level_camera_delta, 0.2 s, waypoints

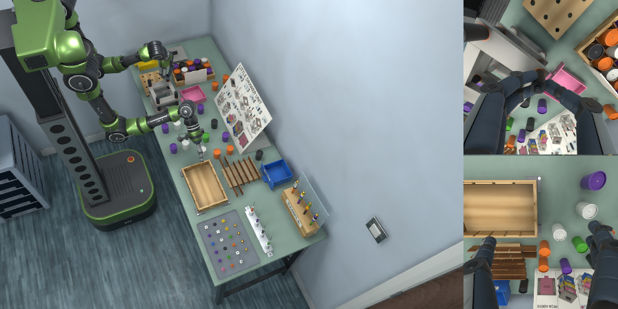R -81 1490 970, 0 100 0, -48 0 88, 126, tips 0 -75 146, 12 74 147, -12 74 147. L -258 1471 1430, -1 100 -4, 52 4 85, 8, tips 0 12 143, 12 -13 146, -12 -12 145. Base. Camera 1669, 6 84 53, 100 -7 0

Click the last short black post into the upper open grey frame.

R502500501500501501500i500500500m500500500 L498504500500500501492t500496498i500505499m500505498 B500500499
